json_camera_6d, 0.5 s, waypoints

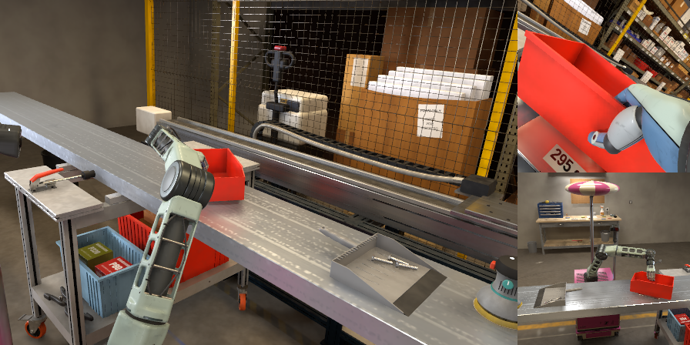R -230 -2 1549, 11 83 55, 90 -32 30, 14, tips 14 22 104, 17 49 106, 5 48 104, -10 48 102, -23 48 91. Camera 1583, 6 -95 -32
{"arm": {"position": [-0.230, -0.002, 1.549], "rotation": [-0.428, -0.458, 0.779, 0.897, -0.324, 0.301], "gripper": 0.014, "thumb": [0.014, 0.022, 0.104], "index": [0.017, 0.049, 0.106], "middle": [0.005, 0.048, 0.104], "ring": [-0.010, 0.048, 0.102], "little": [-0.023, 0.048, 0.091]}}

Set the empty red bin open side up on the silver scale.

{"arm": {"position": [-0.227, -0.015, 1.545], "rotation": [-0.428, -0.458, 0.779, 0.897, -0.325, 0.301], "gripper": 0.051, "thumb": [0.013, 0.004, 0.105], "index": [0.018, 0.075, 0.105], "middle": [0.004, 0.074, 0.105], "ring": [-0.010, 0.074, 0.102], "little": [-0.023, 0.074, 0.092]}}
